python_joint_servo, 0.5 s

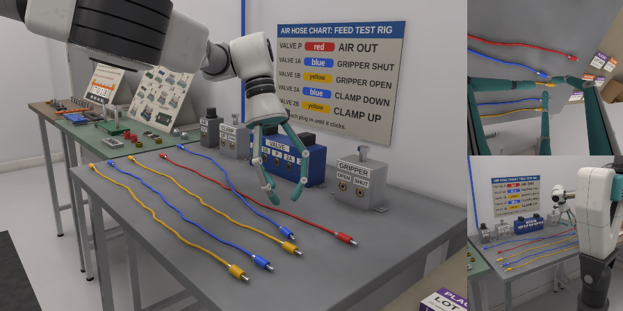R joints 55 67 -69 93 60 -101 143, 476 -596 923, -21 -39 -90, -41 -80 44, 34, tips 0 -27 168, 19 11 199, -19 11 199. Torso joints 448. Base. Camera -113 -937 1227, 75 58 -31, 61 -79 -1
arm.servo_j([0.964, 1.163, -1.201, 1.630, 1.052, -1.754, 2.494])
arm.gripper.move(0.034)
arm.move_thumb(0.000, -0.027, 0.168)
arm.move_index(0.019, 0.011, 0.199)
arm.move_middle(-0.019, 0.011, 0.199)
torso.move(0.448)
base.move(0.000, 0.000, 0.000)

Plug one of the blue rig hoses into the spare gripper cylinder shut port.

arm.servo_j([0.902, 1.119, -1.245, 1.560, 1.008, -1.644, 2.516])
arm.move_thumb(0.000, -0.027, 0.167)
arm.move_index(0.018, 0.011, 0.199)
arm.move_middle(-0.018, 0.011, 0.199)
